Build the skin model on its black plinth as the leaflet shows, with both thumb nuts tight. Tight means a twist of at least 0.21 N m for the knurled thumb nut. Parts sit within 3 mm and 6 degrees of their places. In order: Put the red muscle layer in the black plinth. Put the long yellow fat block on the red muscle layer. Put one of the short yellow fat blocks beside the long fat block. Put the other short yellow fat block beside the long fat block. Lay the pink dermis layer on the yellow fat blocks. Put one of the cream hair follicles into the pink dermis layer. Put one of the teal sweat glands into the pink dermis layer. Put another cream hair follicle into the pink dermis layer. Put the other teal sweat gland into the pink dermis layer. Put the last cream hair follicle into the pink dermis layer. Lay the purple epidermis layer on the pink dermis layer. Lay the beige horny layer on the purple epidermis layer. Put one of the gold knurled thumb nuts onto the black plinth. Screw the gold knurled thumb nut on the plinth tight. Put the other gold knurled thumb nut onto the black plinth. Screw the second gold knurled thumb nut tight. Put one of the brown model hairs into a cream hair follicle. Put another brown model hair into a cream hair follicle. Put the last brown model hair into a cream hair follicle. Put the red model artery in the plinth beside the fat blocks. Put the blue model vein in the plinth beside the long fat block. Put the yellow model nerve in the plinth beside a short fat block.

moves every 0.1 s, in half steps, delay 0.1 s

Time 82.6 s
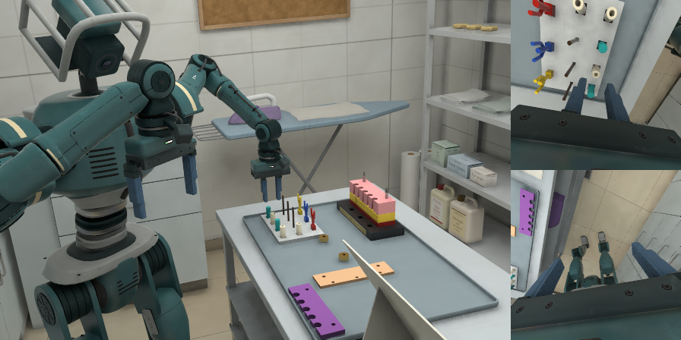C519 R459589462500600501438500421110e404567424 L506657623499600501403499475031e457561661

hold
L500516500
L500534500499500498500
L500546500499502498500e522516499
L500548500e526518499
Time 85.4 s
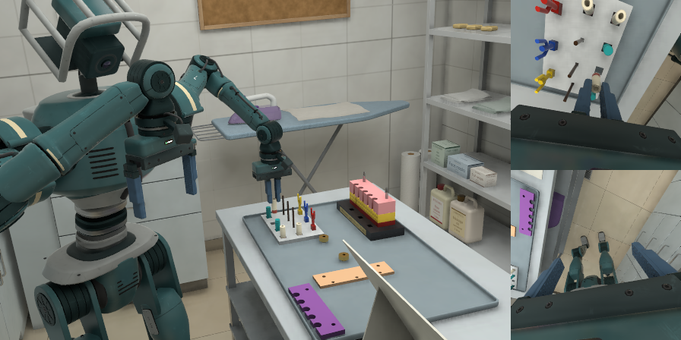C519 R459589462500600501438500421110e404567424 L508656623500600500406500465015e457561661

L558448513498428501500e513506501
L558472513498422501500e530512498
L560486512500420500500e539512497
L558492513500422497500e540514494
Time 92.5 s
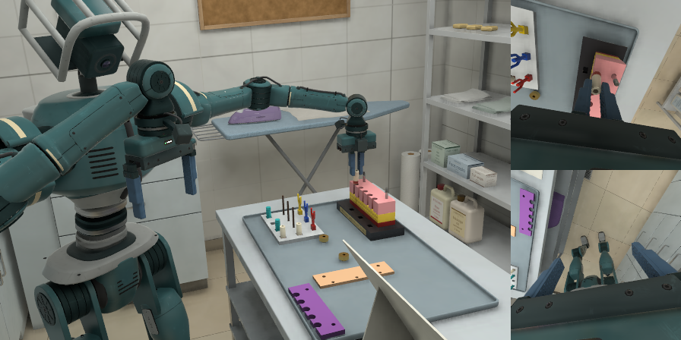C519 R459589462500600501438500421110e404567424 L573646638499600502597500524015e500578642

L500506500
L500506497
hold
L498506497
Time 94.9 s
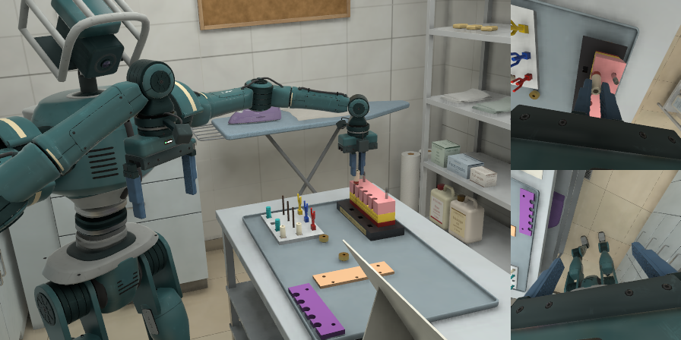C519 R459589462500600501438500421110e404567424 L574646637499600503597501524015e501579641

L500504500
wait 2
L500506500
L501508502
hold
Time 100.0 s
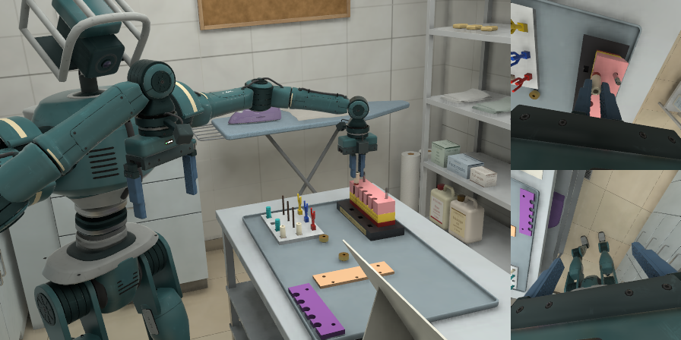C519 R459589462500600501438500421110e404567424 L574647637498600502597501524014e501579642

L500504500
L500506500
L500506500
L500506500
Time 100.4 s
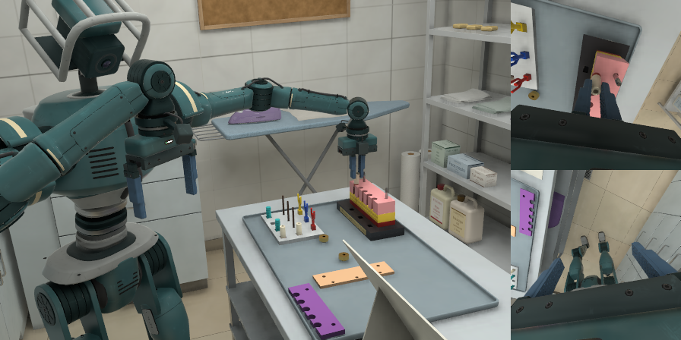C519 R460589462500600501438500421110e404567424 L574648637499600502597501524014e501579642

L500506500
L500506500
L500506500
L500506500
L500508500
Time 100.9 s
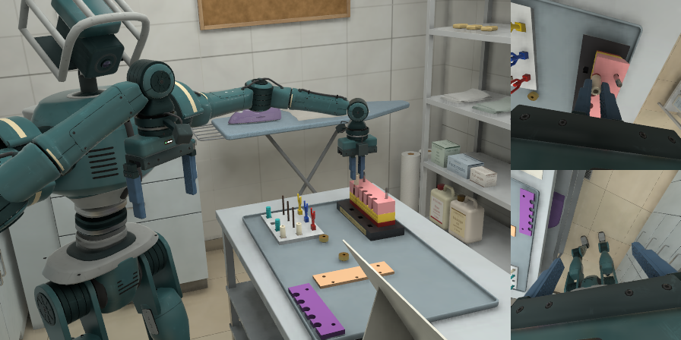C519 R459589462500600501438500421110e404567424 L574649637499600502597501524014e501579642

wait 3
L500506500498500501500
hold
L500502500502500499500
hold
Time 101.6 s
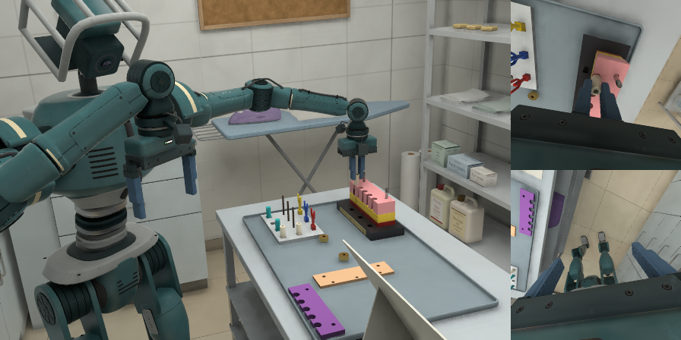C519 R459589462500600501438500421110e404567424 L574649637499600501597501524014e501579642

hold
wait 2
L501500502
hold
L501500504
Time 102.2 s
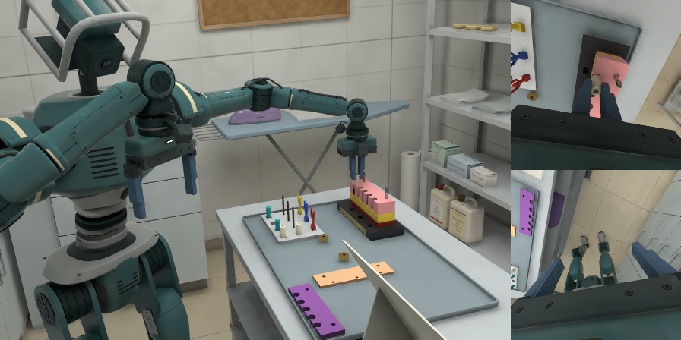C519 R459589462500600501438500422110e404567424 L574649637499600502597500524014e501579642

L500500507
hold
L501504504
L500508503
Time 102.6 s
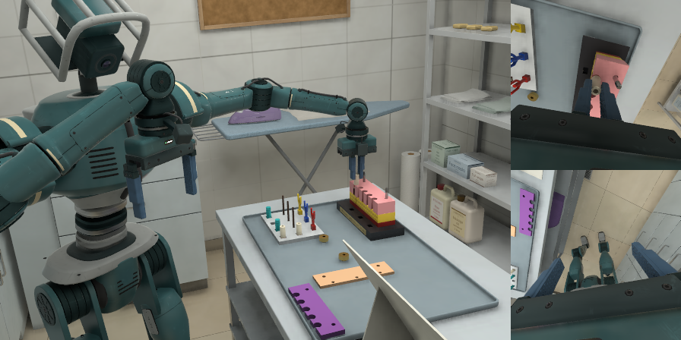C519 R459589462500600501438500421110e404567424 L574649638499600502597500524014e501579642

L501510502500500500500
L501510502
L501510502
L501510502
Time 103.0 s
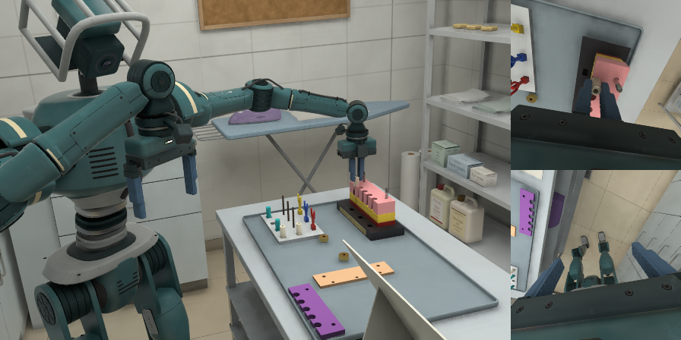C519 R459589462500600501438500421110e404567424 L573651638499600501597501524014e501579642

L501510502
L501512502
L501512502
L501508502
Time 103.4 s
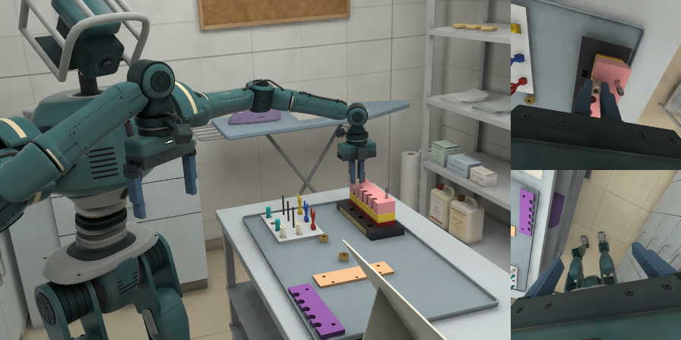C519 R459589462500600501438500421110e404567424 L573653638499600501597501524014e501580641

L501504502
hold
hold
L501502502502500499514
L501502502502500499510
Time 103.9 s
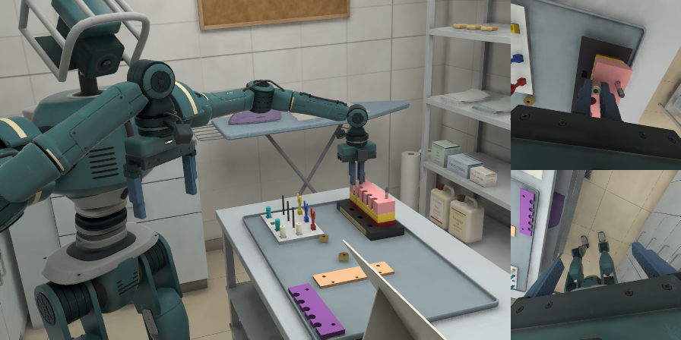C519 R459589462500600501438500421110e404567424 L573654638499600501597501524014e502580641

hold
hold
L499488498
L499466498
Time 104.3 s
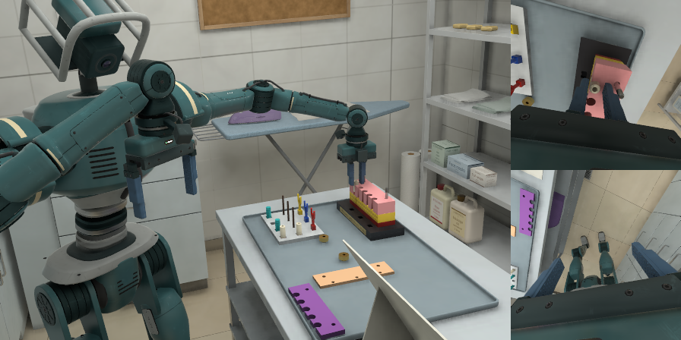C519 R459589462500600501438500421110e404567424 L573654638499600502597500524024e501580641

L492446499
L477436499
L450452499498500501507
L414486497
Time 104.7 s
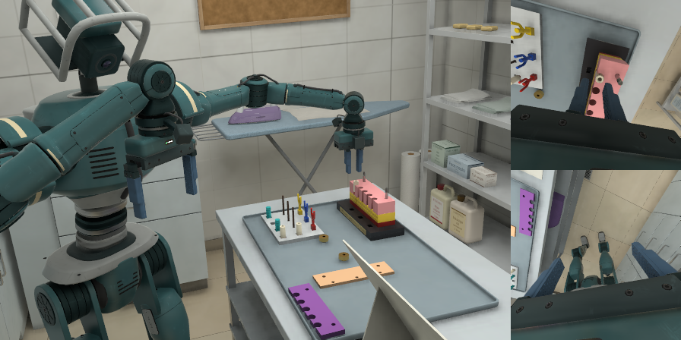C519 R460589462500600501438500421110e404567424 L570642638500600502597500524025e498576645

L390512497500500500500
L382524496e414456544
L376530495e411458537
L379532495e418462526
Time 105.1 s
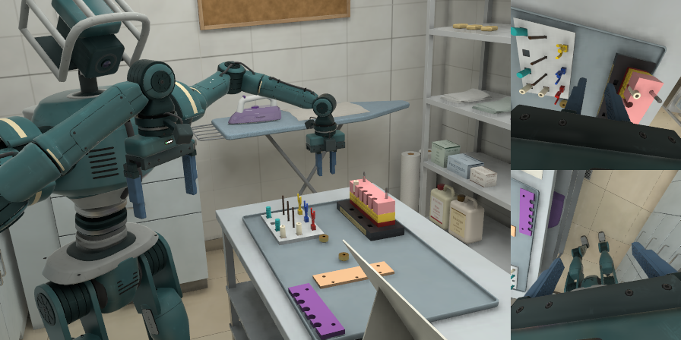C519 R459589462500600501438500421110e404567424 L546645637500600502597499524031e481567655

L378532494e416460520
L381530494e422466514
L384530496
L393528495
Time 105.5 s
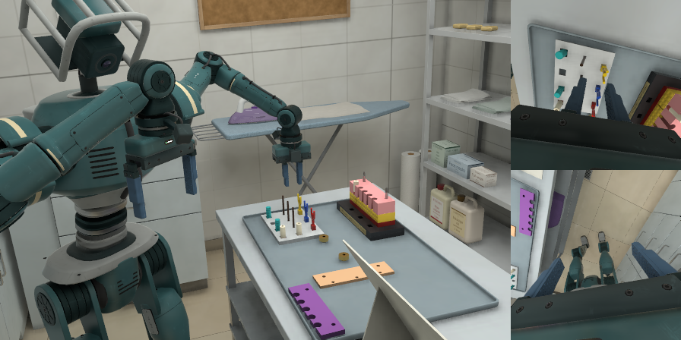C519 R459589462500600501438500421110e404567424 L520651636500600502597500524031e463558660

L412526497498500501500
L442522497
L467518499
hold
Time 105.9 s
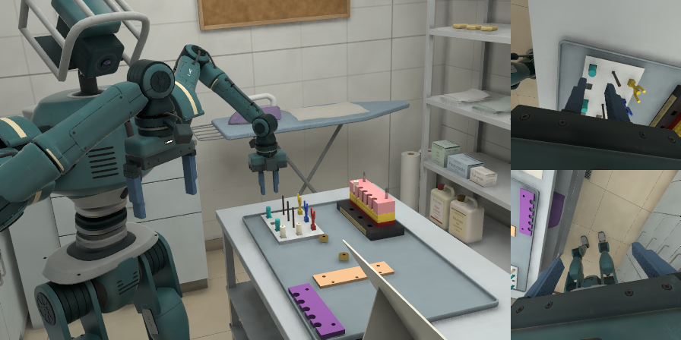C519 R459589462500600501438500421110e404567424 L504656635500600501597500524031e452553660

hold
L500500500
hold
L500510500
L500526500
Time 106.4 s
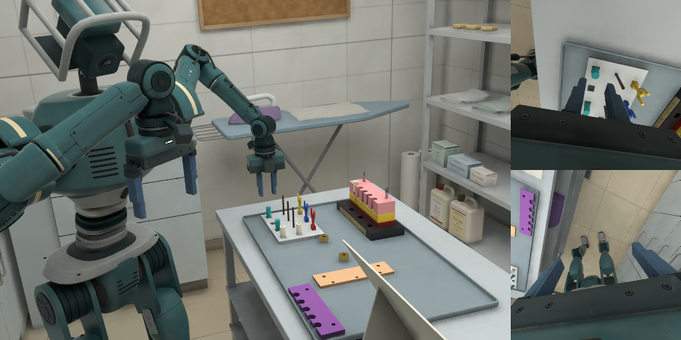C519 R459589462500600501438500421110e404567424 L503657635500600501597500524031e452553660

L502538499
L502544499499498498500e524524503
L502544499e524524503
L499538498500500500500e521520502
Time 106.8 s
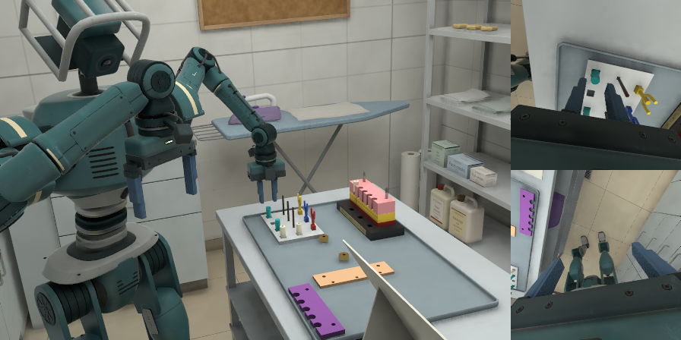C519 R460589462500600501438500422110e404567424 L503664635500600500597500525031e457556660

L500524500
hold
L500502500
L500500500500500500478
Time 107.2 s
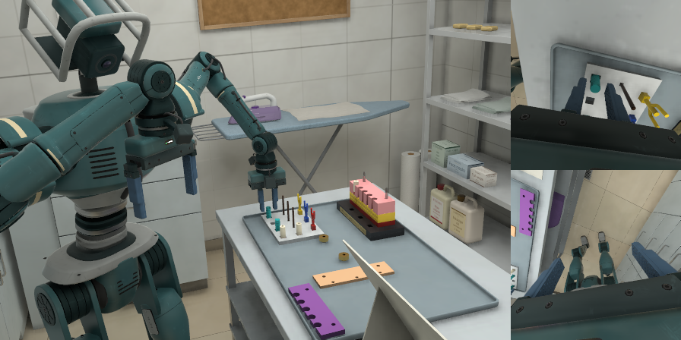C519 R460589462500600501438500421110e404567424 L503670635500600500597500525031e460559660

hold
hold
hold
hold
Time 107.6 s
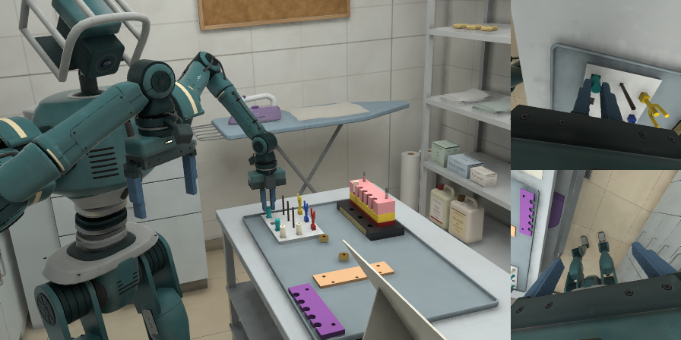C519 R460589462500600501438500421110e404567424 L503670635500600500597500525015e460559660

hold
L500500500500500500494
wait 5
L500478500
L502454499500502500500
L509434499500512500500
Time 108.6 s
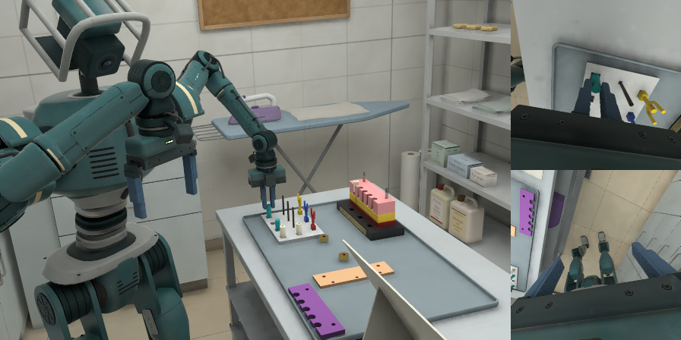C519 R460589462500600501438500421110e404567424 L503668635500600500597500525015e459558660

L519424499500524500500
L537418496500540500500e476484497
L551424496498556501500e493496500
L557446497498568501500e516508501
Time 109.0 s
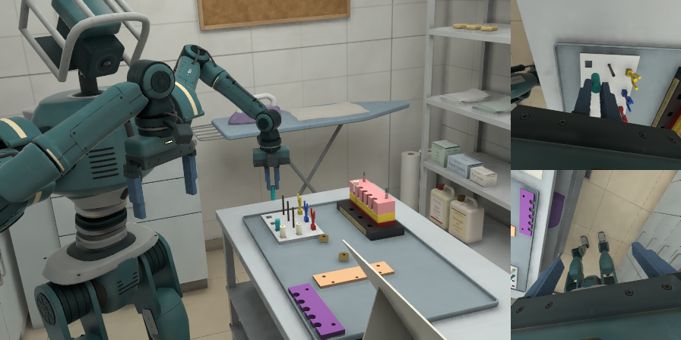C519 R459589462500600501438500422110e404567424 L509650634500600501600500501015e453553660

L557470497500574500500e533516501
L558484495500576500500e538520502
L558490495500574500500e542522500
L558492495499574498500
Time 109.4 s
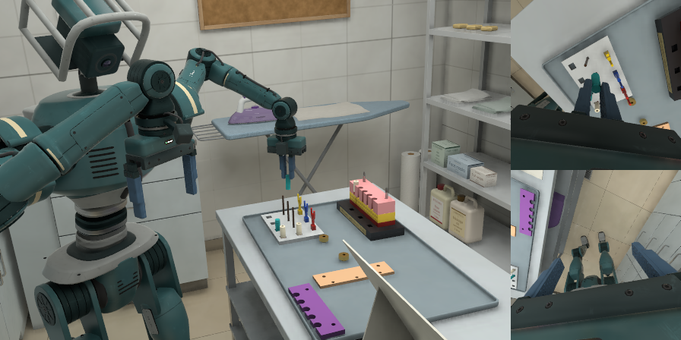C519 R460589462500600501438500421110e404567424 L521644633499600500586500449015e458556660

L560492494499576498500
L558492495500576500500
L558492495502576499500
L558492495502574499500
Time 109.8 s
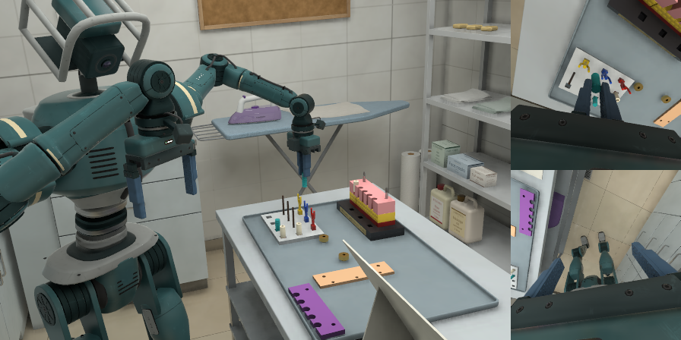C519 R459589462500600501438500421110e404567424 L534642632499600499545500411015e468560659

L557492497500574500500
L557492497500576500500
L558492495500576500500
L558492495502574499500
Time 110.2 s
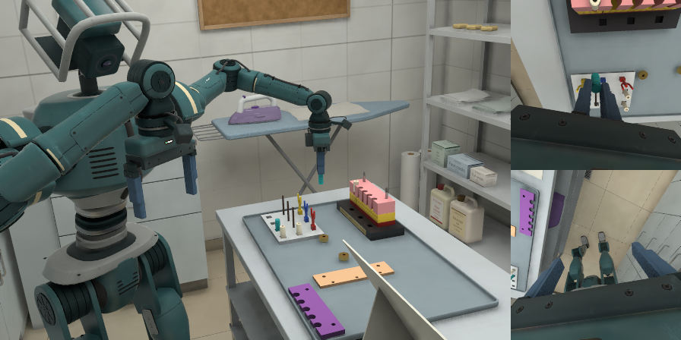C519 R459589462500600501438500421110e404567424 L547640632499600500490500400015e477565656

L557492497500574497500
L557492497500574500500
L557492497500574500500
L558492495502576499500
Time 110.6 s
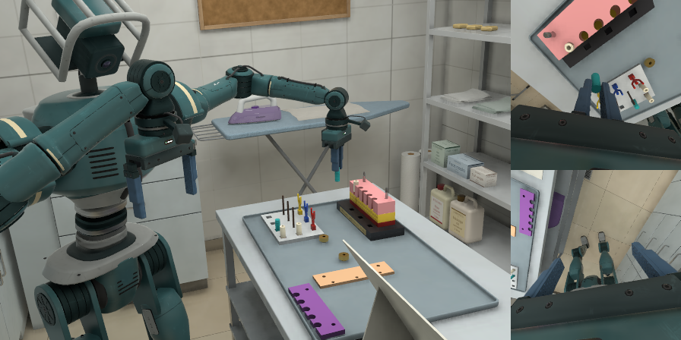C519 R459589462500600501438500421110e404567424 L559638631498600500439499421015e487570652

L558492498502576499500
L555496498502572499500
L549504497500564497500
L535520497502540499500
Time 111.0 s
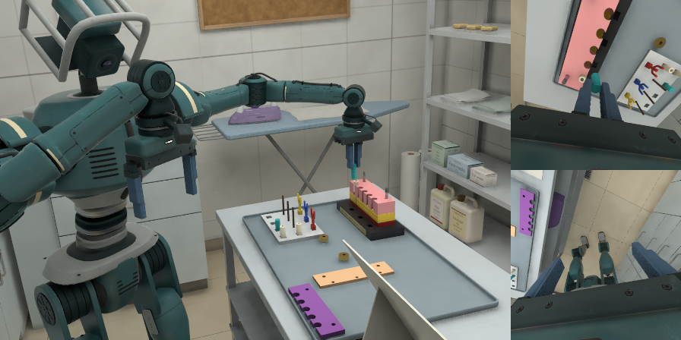C519 R460589462500600501438500421110e404567424 L571637630499600501407499464015e497576645

L519530499502516499500
L507522500
hold
hold
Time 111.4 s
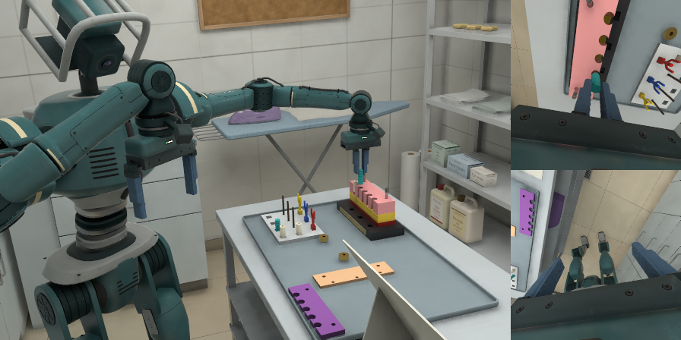C519 R460589462500600501438500421110e404567424 L575642630499600502403500477015e502579641

hold
hold
L501504502498500501500
L501508502
L500512500
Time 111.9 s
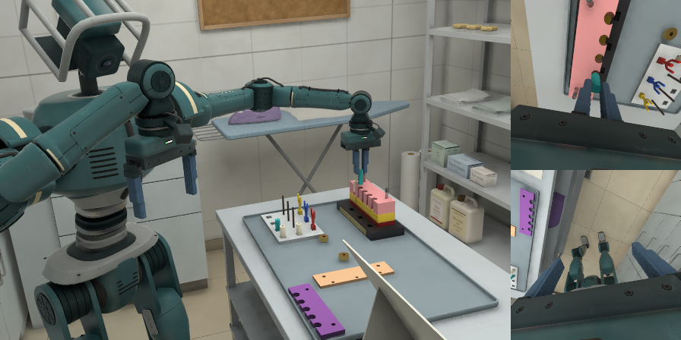C519 R459589462500600501438500421110e404567424 L575642630499600501403499476015e502579641

L500512500
L500510500
L500508500
L500508500
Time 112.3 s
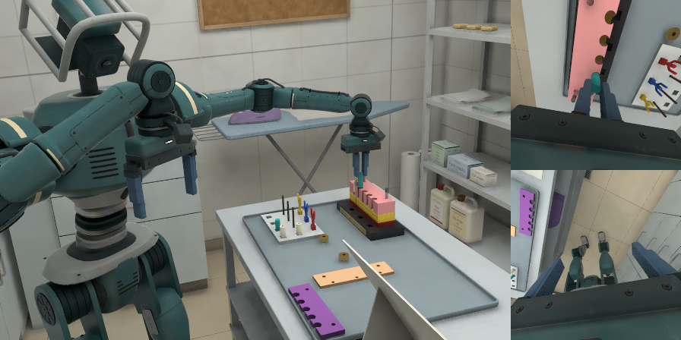C519 R459589462500600501438500421110e404567424 L575645630499600501403499476015e502579640

L500508500
L500508500
L500510500
L500510500
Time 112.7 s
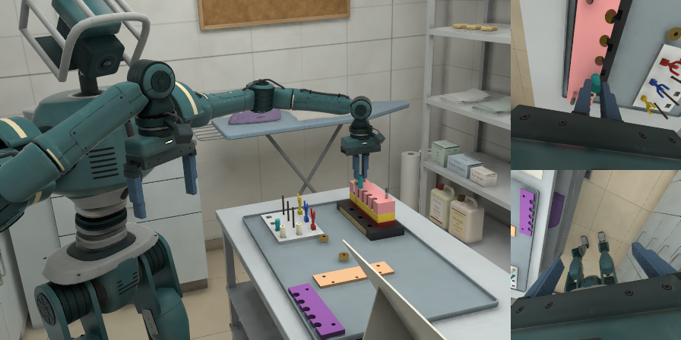C519 R459589462500600501438500421110e404567424 L575646630499600501403499476015e502580640

L500510500
L500512500
L500512500
L500512500
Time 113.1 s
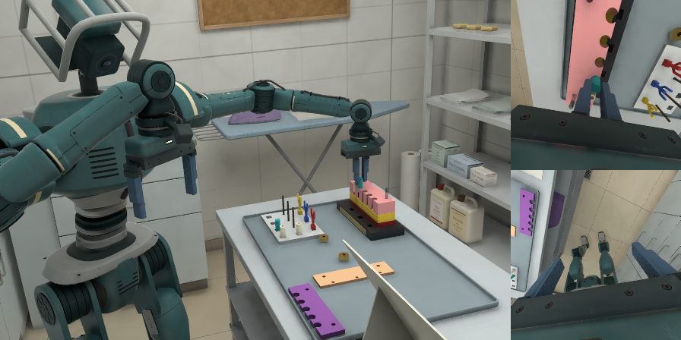C519 R459589462500600501438500421110e404567424 L575649630499600501403499476015e502580640

L500510500
L500510500
L500512500
L500512500
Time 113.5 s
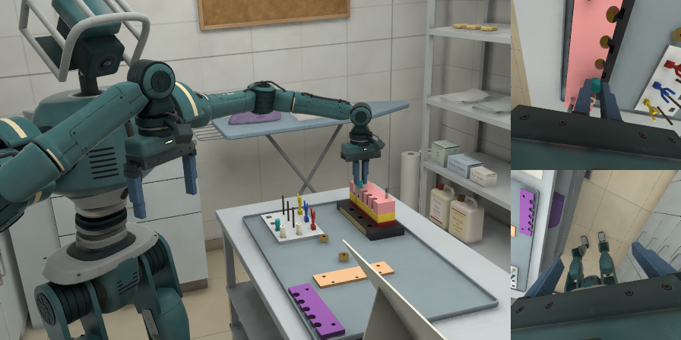C519 R459589462500600501438500421110e404567424 L575651630499600501403499476015e503581640

L500510500
L500510500
L502510499
L502506499
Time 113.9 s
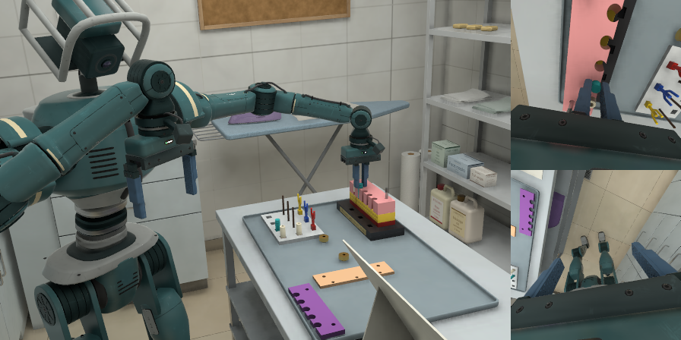C519 R459589462500600501438500421110e404567424 L575653630499600501403499476015e503581639

hold
L500502500
hold
L500502500501500502515
L500502500501500502509
hold
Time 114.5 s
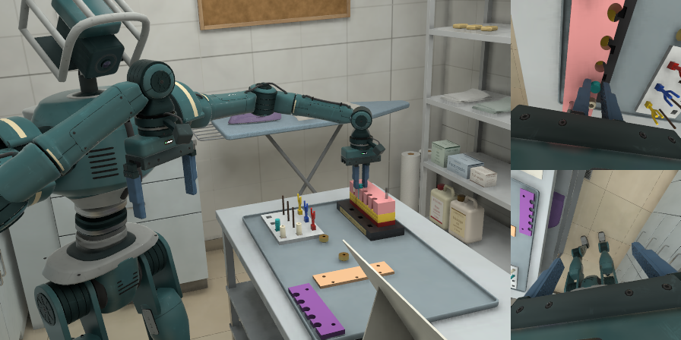C519 R459589462500600501438500421110e404567424 L575654630498600501403499476021e504582639

hold
L500498500
L496478498
L487458492
L455462475
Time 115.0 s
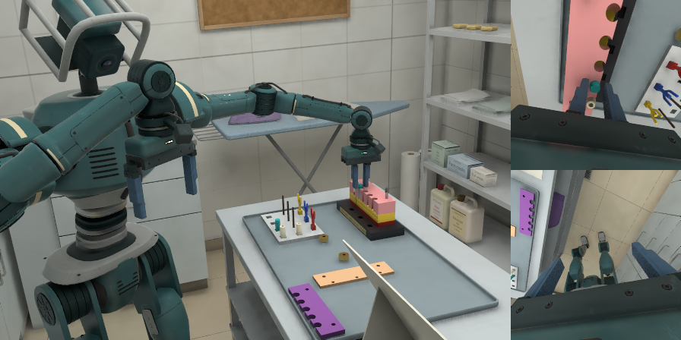C519 R460589462500600501438500421110e404567424 L575652630498600501403499476024e503581639

L423480457500500500507
L399504444e442460549
L387520438e445466539
L385526435498498501500e452474532
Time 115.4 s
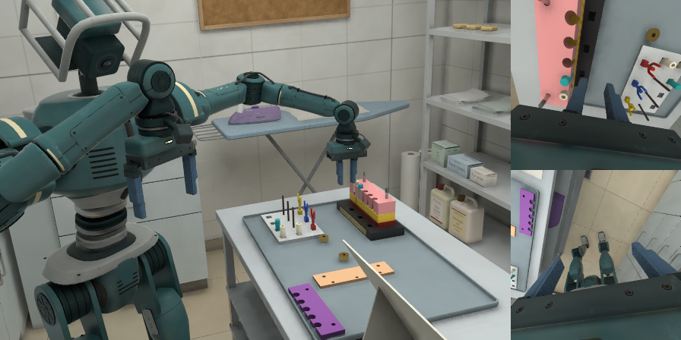C519 R459589462500600501438500421110e404567424 L560648622499600502403500477031e493573648

L385528435498498501500e459478525
L393524439e470482516
L401524443e481484508
L425522457
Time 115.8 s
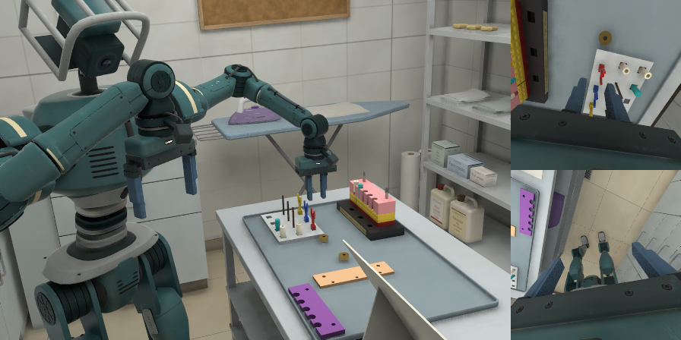C519 R459589462500600501438500421110e404566424 L536653608499600501403500476031e485569653

L451522473
L478514486
hold
hold
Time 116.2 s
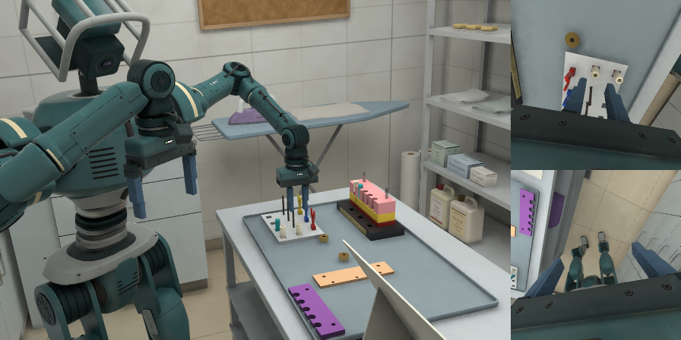C519 R459589462500600501438500421110e404567424 L524657601499600501403499476031e484567654

hold
L501516502
L500534503499500498500
L500544503
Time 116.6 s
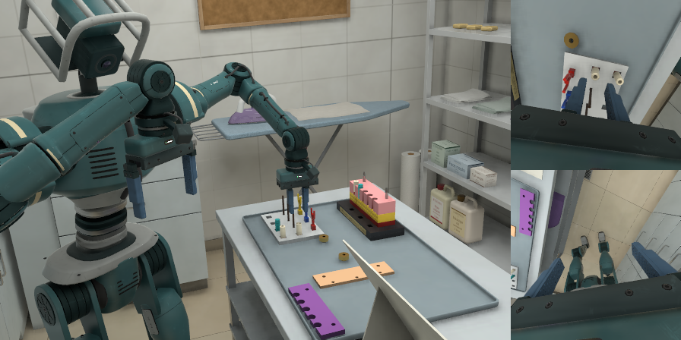C519 R459589462500600501438500421110e404567424 L524659601499600500403499476031e485568653

L501546502
L500542500
L500532500
L500518500
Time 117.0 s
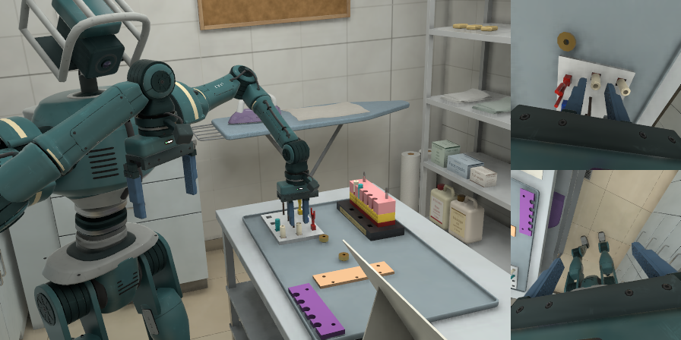C519 R460589462500600501438500421110e404567424 L524669602499600500403499476031e488570651

hold
hold
L500498500500500500478
hold
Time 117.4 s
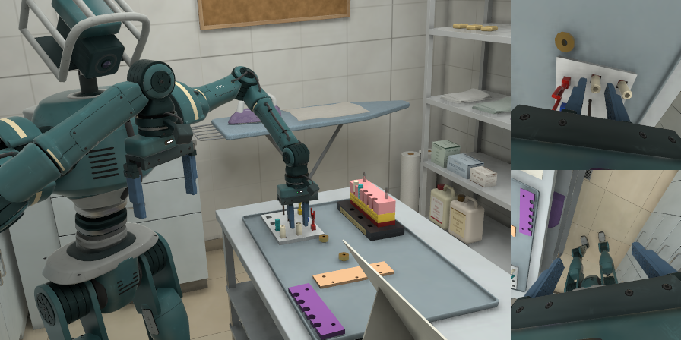C519 R459589462500600501438500421110e404567424 L524670602499600500403499476030e489571651

hold
hold
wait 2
L501502502500500500494
hold
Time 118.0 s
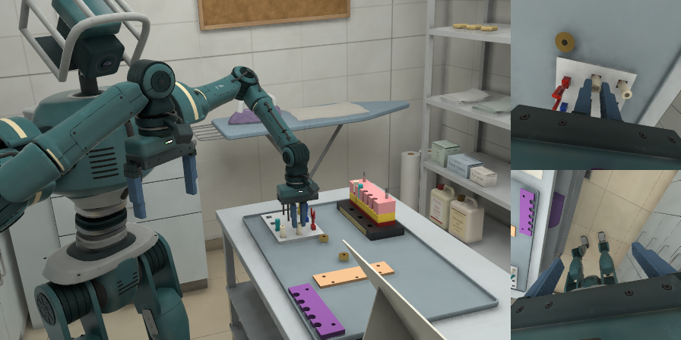C519 R459589462500600501438500421110e404567424 L524670602499600500403499476015e489571651

hold
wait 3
L500476500
L501450502500498500500
L508428504500486500500
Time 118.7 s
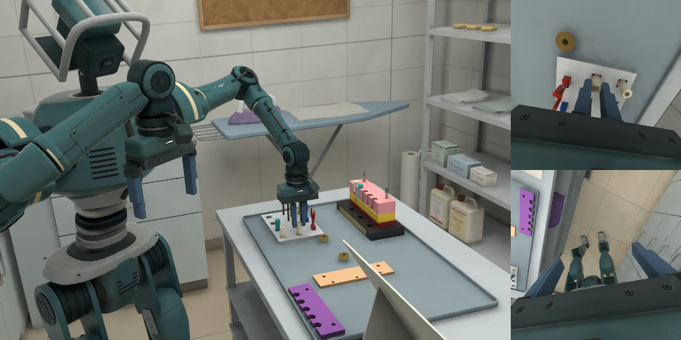C519 R460589462500600501438500421110e404567424 L524668602499600500403499476015e488570651

L516416506500470500500
L530418511500452500500e475494513
L543428516498436501500
L546452516498426501500
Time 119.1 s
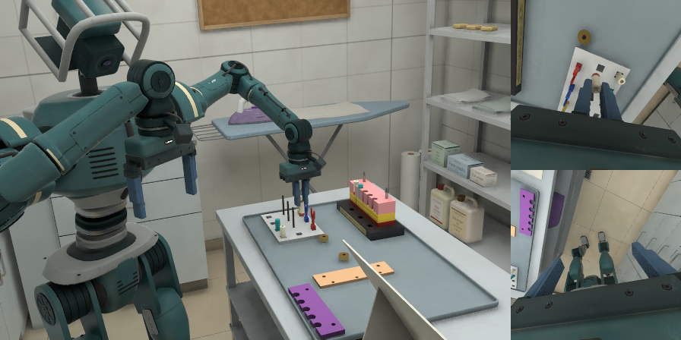C519 R459589462500600501438500421110e404567424 L528651603500600500411500455015e482566654

L544474518500422500500
L544486518500422500500
L544490518500420500500
L544492518500420500500
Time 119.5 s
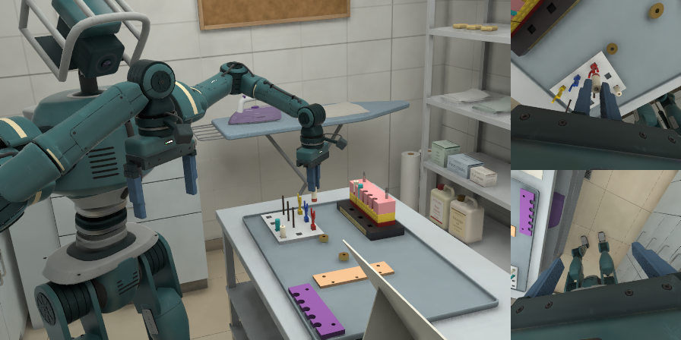C519 R459589462500600501438500421110e404567424 L538644607500600499449499414015e483567654

L546492516500420497500
L546492516499420498500
L544490518500420500500
L544490518500420500500
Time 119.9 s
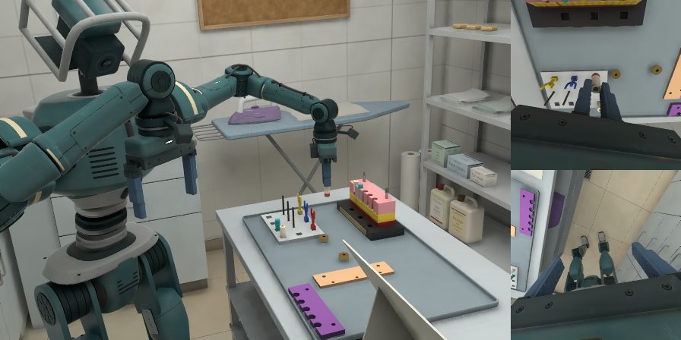C519 R459589462500600501438500421110e404567424 L548642611501600500507499400015e487569652

L544492518500420500500
L544492518500420500500
L543492519502422499500
L544490518502422499500
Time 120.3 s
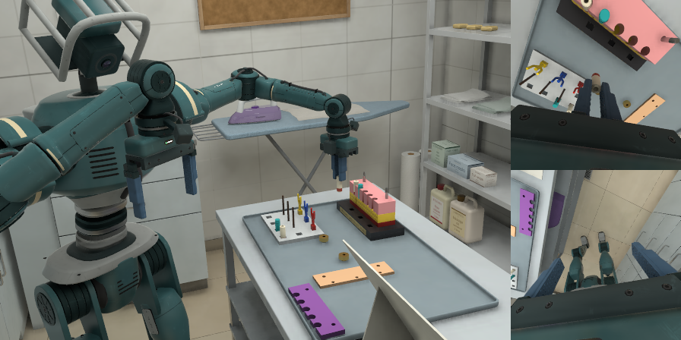C519 R459589462500600501438500421110e404567424 L558640615500600500563500423015e492572649

L544490518500420500500
L544492518500420500500
L544492518500420500500
L543496516500424500500
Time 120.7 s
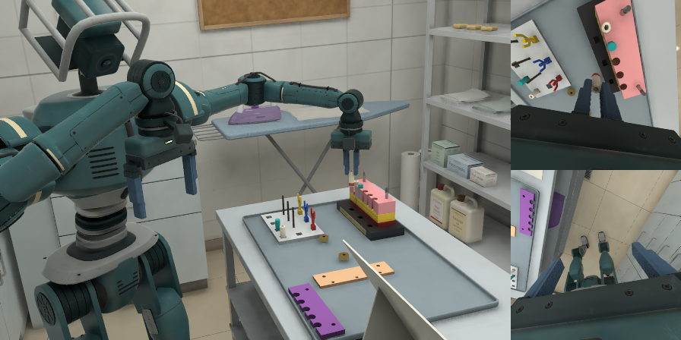C519 R459589462500600501438500421110e404567424 L568638619500600501596500472015e498576645

L540502515501428502500
L530516511502454499500
L520528508502480499500
L508522504500494500500
